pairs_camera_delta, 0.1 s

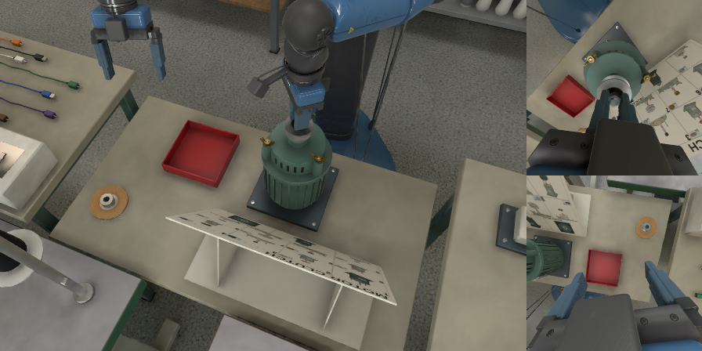R -255 -206 781, 1 77 64, -100 -2 4, 94. L 71 -113 778, 2 50 86, 28 83 -49, 18. Base. Camera 914, -3 -50 -86

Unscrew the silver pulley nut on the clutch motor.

R: position x=+0 y=+0 z=+0 | L: position x=+1 y=-1 z=+0 rotation rx=-0.3 ry=-5.1 rz=-8.8 grip=-18 | base forward=+0 left=+0 turn_left=+0.0
